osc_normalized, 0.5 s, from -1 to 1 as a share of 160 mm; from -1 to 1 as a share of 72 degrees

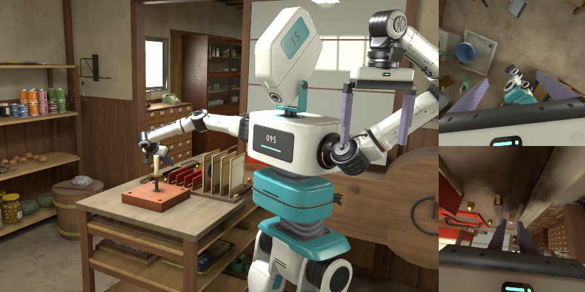R 120 -838 64, -69 -38 -62, 48 -88 0, 29. L 179 400 431, 0 0 -100, 87 -50 0, 128. Base. Camera 970 945 604, -53 -82 -22, -84 54 3

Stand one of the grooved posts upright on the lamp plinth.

[-0.006, 0.001, -0.113, 0.003, 0.001, 0.000, 0.55, 0.000, 0.000, 0.000, 0.000, 0.000, 0.000, -1.00, 0.000, 0.000, 0.000]
